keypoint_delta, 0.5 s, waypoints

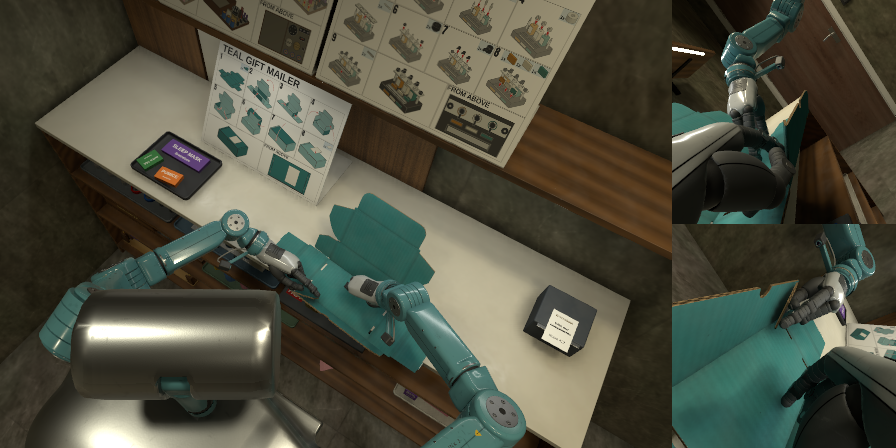R 124 1129 500, 15 96 25, -84 -1 54, 40, tips 12 8 124, 14 82 125, 6 43 73. L -45 1150 530, 36 89 -29, -85 44 28, 0, tips 33 -78 94, 29 -112 121, 5 -40 64. Base. Camera 1945, 4 85 53, 100 -5 0

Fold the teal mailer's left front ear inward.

R501511499506499493495501500t503496500i501507500m500500500 L477498529521495512520493513t500500500i501502501m500500500 B500500500
